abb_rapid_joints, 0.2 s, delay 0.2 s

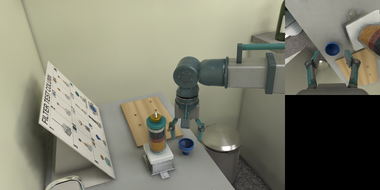R joints -55 86 72 72 0 -86 80, 395 494 75, 0 0 -100, 43 90 0, 70. Torso joints 654. Camera -158 760 600, 84 -20 -51, -28 -96 -8
MoveAbsJ [-55.1,86.0,71.9,71.9,0.2,-86.0,80.3], vmax, fine, tool0;
g_MoveTo 70.2;
Set_torso [654.3];

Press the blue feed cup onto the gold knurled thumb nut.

MoveAbsJ [-55.0,83.2,73.2,73.2,0.2,-83.1,80.3], vmax, fine, tool0;
